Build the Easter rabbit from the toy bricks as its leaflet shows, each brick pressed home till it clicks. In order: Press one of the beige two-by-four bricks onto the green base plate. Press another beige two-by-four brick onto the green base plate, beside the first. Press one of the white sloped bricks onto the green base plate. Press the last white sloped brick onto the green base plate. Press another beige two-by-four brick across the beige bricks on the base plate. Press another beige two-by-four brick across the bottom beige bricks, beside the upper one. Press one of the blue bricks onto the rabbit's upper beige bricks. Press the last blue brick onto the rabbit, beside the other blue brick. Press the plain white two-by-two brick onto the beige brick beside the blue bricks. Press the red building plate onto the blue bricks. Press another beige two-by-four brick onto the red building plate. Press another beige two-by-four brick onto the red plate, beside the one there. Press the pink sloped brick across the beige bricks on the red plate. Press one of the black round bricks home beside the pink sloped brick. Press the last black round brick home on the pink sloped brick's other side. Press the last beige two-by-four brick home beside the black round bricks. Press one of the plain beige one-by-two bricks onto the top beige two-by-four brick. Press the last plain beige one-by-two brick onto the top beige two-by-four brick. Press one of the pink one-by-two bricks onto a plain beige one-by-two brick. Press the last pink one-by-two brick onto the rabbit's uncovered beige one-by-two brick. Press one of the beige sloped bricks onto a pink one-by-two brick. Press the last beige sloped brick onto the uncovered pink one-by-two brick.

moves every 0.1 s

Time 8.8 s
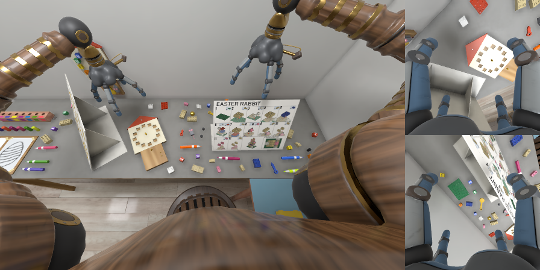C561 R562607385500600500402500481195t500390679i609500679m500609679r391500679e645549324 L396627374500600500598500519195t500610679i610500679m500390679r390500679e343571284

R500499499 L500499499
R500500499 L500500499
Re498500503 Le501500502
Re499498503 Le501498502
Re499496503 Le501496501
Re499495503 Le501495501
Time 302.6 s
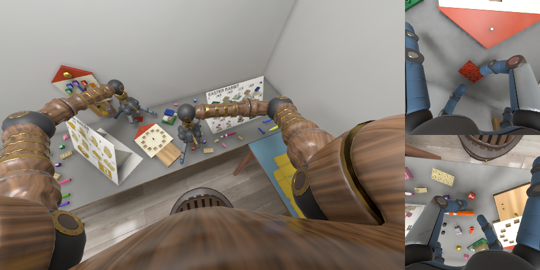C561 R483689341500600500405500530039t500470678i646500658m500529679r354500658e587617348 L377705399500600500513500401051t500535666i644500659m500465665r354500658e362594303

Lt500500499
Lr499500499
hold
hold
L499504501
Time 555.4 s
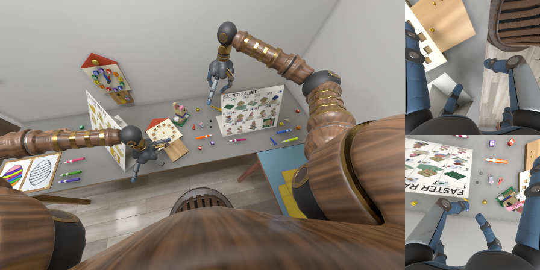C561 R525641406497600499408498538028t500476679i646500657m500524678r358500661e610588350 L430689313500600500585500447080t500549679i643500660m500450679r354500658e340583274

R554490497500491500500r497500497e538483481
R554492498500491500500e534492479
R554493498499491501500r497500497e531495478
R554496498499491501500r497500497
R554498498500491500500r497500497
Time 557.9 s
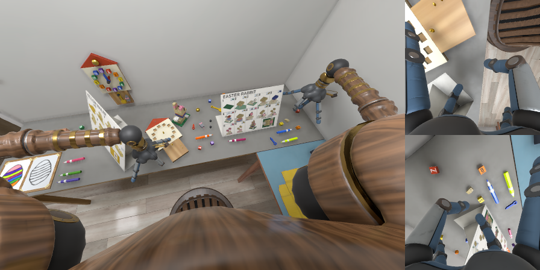C561 R660679402490599494413489452028t500476679i646500657m500524678r360500663e654595303 L429689313500600500585500447080t500549679i643500660m500450679r354500658e339582274

R500540499501496500500
R498535499501497499500
R498530499501498499500
R499526499
R499520500
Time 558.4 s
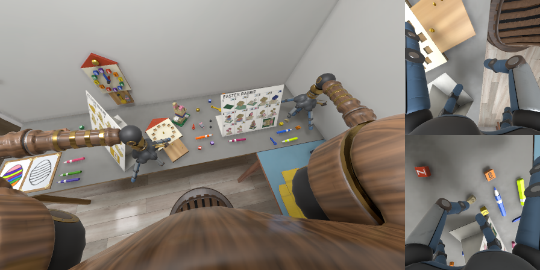C561 R661697402490599494415489448028t500476679i646500657m500524678r360500663e649604305 L429689313500600500585500447080t500549679i643500660m500450679r354500658e339582274

R498515499
R499507499
hold
hold
hold
hold
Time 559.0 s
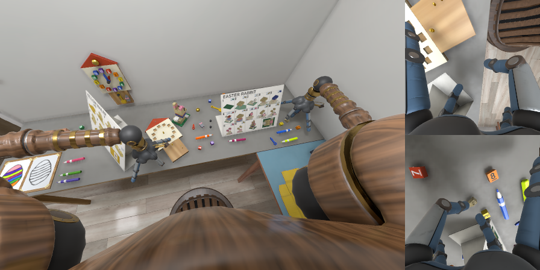C561 R660701402491599495415489448028t500476679i646500657m500524678r360500663e648607306 L429689313500600500585500447080t500549679i643500660m500450679r354500658e339582275

R498499499
R497498498
R498498498
hold
hold
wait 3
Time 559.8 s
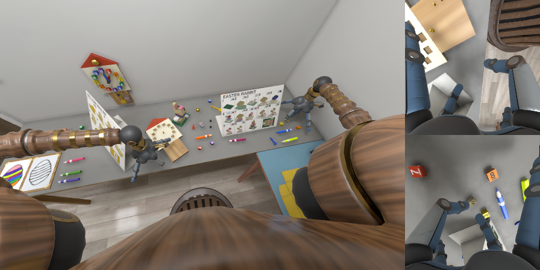C561 R660701402491599495415489448028t500476679i646500657m500524678r360500663e648607305 L429689313500600500585500447080t500549679i643500660m500450679r354500658e339582274

R500505498
R501511498e496502505
R501514498
R501513499
R499511498
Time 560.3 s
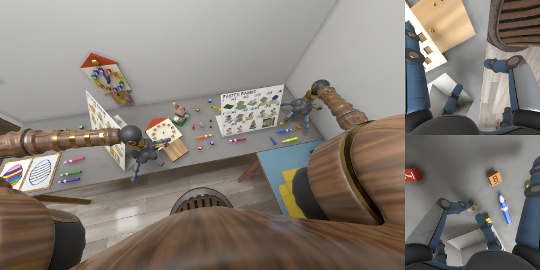C561 R661707402490599494415489448028t500476679i646500657m500524678r360500663e646608307 L429689313500600500585500447080t500549679i643500660m500450679r354500658e339582274

R499507499
R500503499
hold
hold
Rt500506500m500496501
hold
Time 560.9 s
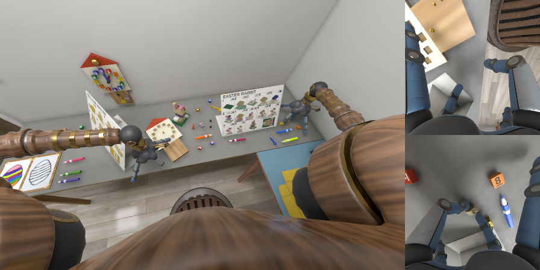C561 R661709402491599495415489448026t500478679i646500657m500523679r360500663e646610307 L429689313500600500585500447080t500549679i643500660m500450679r354500658e339582275

Rt500506500m500495500
Rt500506499m500494499
Rt500506499m500494499
Rt500506500m500494500
Rt500502499i499500501m500496498
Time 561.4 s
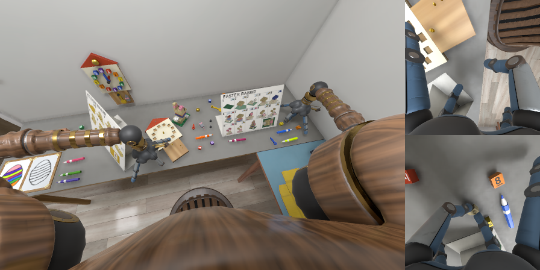C561 R661709402491599495415489448013t500485679i646500657m500518680r360500663e646610307 L429689313500600500585500447080t500549679i643500660m500450679r354500658e339582275

Rt500505496i497500503m500492494r497500497
Rt500508494i492500506m500487491r501500501
R499499499i491500507m500489493r505500504
Ri492500506m500489495r506500504
Ri492500506r506500504
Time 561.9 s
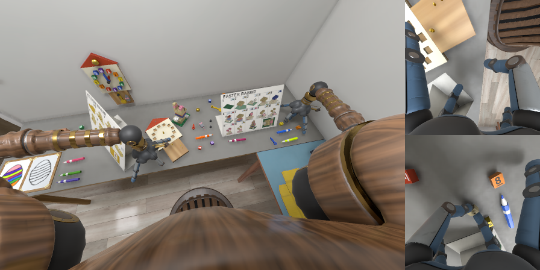C561 R661709402491599495415489448011t500486679i638500664m500516678r364500666e645610307 L429689313500600500585500447080t500549679i643500660m500450679r354500658e339582275

Ri492500505r506500504
Ri492500505r508500505
Ri492500505m500489494
Ri492500505r505500503
Ri491500505r504500502
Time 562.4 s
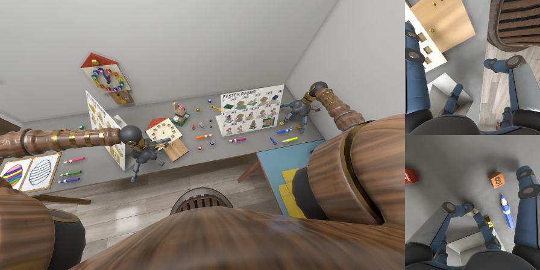C561 R661709402491599495415489448011t500486679i625500673m500516678r375500673e645610307 L429689313500600500585500447080t500549679i643500660m500450679r354500658e339582274

hold
hold
Ri497500501r503500501
R499497499
R499491499i497500501r504500501
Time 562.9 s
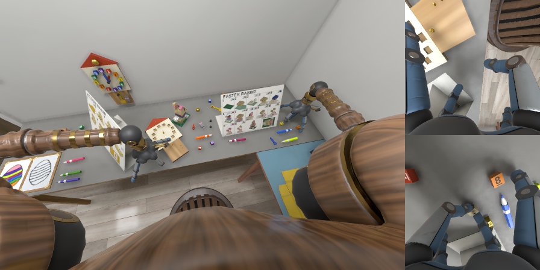C561 R660708402491599495415489448011t500486679i617500677m500516678r381500675e646610307 L429689313500600500585500447080t500549679i643500660m500450679r354500658e339582274

R499483499r504500502
R500474498
R499467498500501500500
R499459499500503500500e510481496
R499453499500505500500e512476497
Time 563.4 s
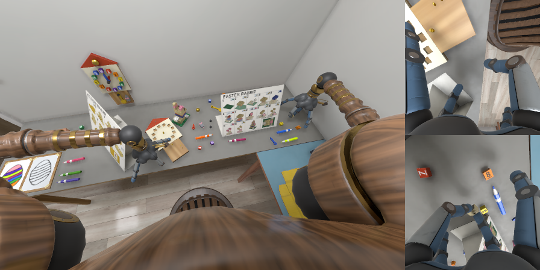C561 R661691402491600495414490451011t500486679i615500677m500516678r384500677e651604303 L429689313500600500585500447080t500549679i643500660m500450679r354500658e339583274

R499448499500508500500
R498447499499511500500
R494446499499512500500
R488447500500512500500e507479499
R479451501500512500500e505481503
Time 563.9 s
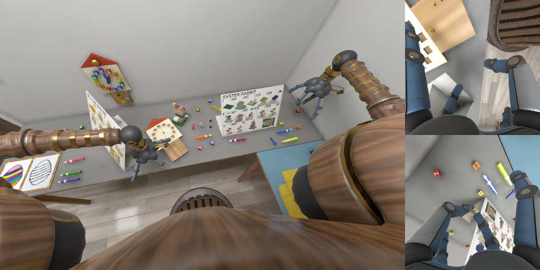C561 R657663402492600497405491470011t500486679i615500677m500516678r384500677e657592299 L429689313500600500585500447080t500549679i643500660m500450679r354500658e339583275

R471455502499512500500e502484505
R463462503499512500500e500488507
R457469503499511500500e498490510
R451477504499511500500
R448483505500512500500
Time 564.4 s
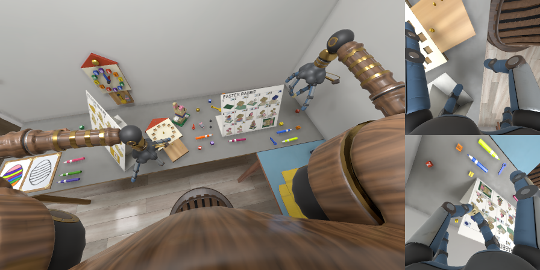C561 R634645404493600499400493493011t500486679i615500677m500516678r384500677e658586302 L429689313500600500585500447080t500549679i643500660m500450679r354500658e339582275

R447488504500512500500
R447490503500511501500e491501517
R447490503500511501500e490499519
R447490502500512500500e488501521
R446491500499512501500e486503523
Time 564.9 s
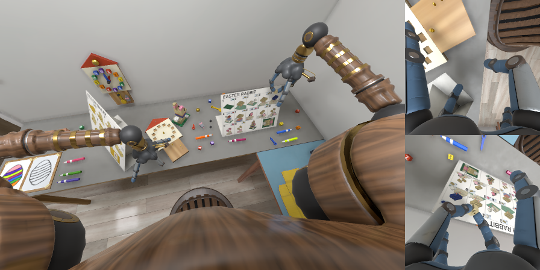C561 R605640405494600500402494516011t500486679i615500677m500516678r384500677e653587310 L430689313500600500585500447080t500549679i643500660m500450679r354500658e339583275

R447491499500511501500e486502522
R447491498500511500500e485501523
R447490497500512500500e484501523
R447491495500512501500e483502523
R447492493500511501500e483498523
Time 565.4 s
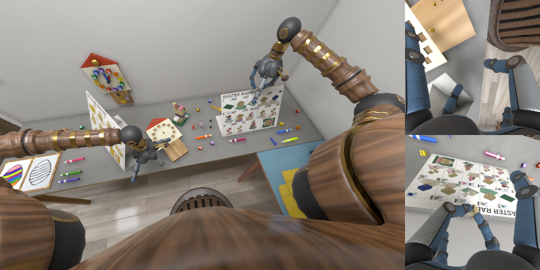C561 R576636404494600502408493538011t500486679i615500677m500516678r384500677e645587321 L430689313500600500585500447080t500549679i643500660m500450679r354500658e339582275

R447494493500509501500e484486524
R447496494500507501500e481485526
R447499495e477493527
R447502495e472501528
R447504497e469504528
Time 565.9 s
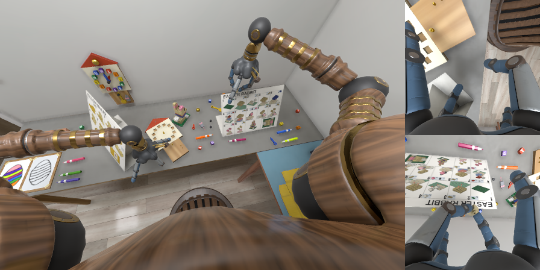C561 R546635401494600502411493546011t500486679i615500677m500516678r384500677e634582335 L430689313500600500585500447080t500549679i643500660m500450679r354500658e340583275

R447505498e468503527
R448507498e465503527
R448508499
R448509499
R449510499e460504523
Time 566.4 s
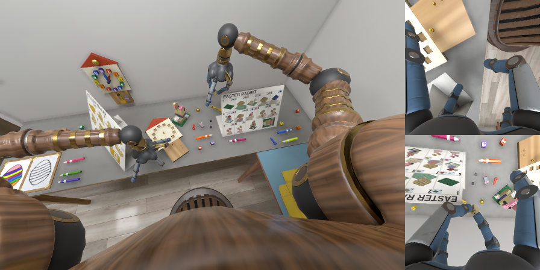C561 R517640400494600502411493546011t500486679i615500677m500516678r384500677e615585348 L430689313500600500585500447080t500549679i643500660m500450679r354500658e340582274

R449510500e458502522
R449510501e457503520
R449511500
R449511500
R450511500
